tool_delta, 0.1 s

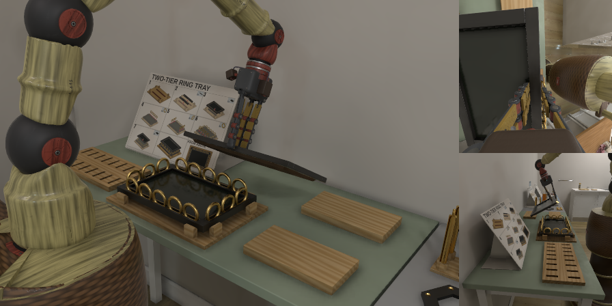R 27 417 1121, -26 90 -34, -58 -43 -69, 26. Base. Camera 635, 1 37 93, 100 -2 0

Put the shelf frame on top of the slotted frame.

R447522509501499500474
